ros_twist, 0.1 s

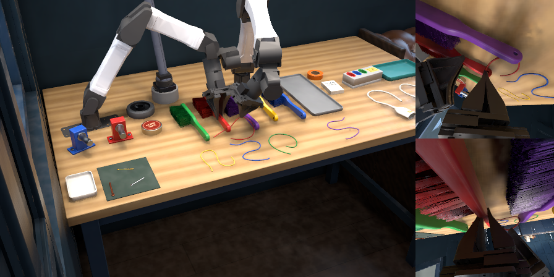R 249 93 871, 55 -7 -83, 14 99 1, 12. L 332 137 904, -33 -46 -82, 94 -8 -33, 0. Camera 1424 -557 1647, -75 38 -54, 47 88 -2

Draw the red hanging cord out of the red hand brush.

right_twist: {linear: {x: 0.000, y: 0.000, z: 0.000}, angular: {x: 0.00, y: 0.00, z: 0.00}}
right_gripper: {position: 0.002}
left_twist: {linear: {x: 0.025, y: 0.051, z: 0.047}, angular: {x: -0.06, y: -0.17, z: 0.32}}
left_gripper: {position: 0.000}
